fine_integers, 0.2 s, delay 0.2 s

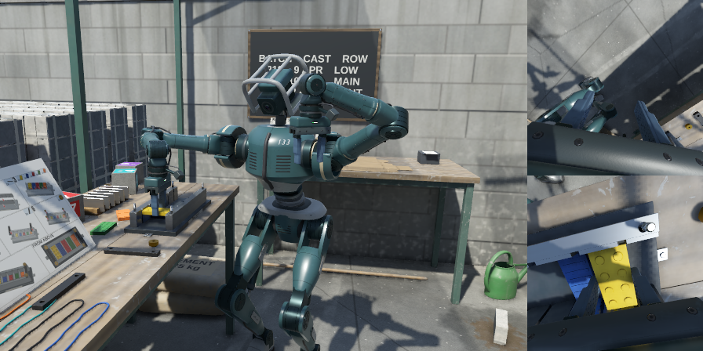R 467 -245 62, 0 -2 -100, 95 30 0, 48. L 401 267 277, 0 0 -100, 79 -62 0, 64. Base. Camera 1487 679 475, -87 -45 -21, -46 89 2
46669,-24512,6162,18497,25229,-153,4800,40131,26716,27747,28251,13698,-99,6378,0,0,0

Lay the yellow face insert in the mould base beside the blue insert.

46632,-24598,5170,18495,25229,-156,3827,40160,26696,27731,28250,13698,-98,6378,6,15,-2
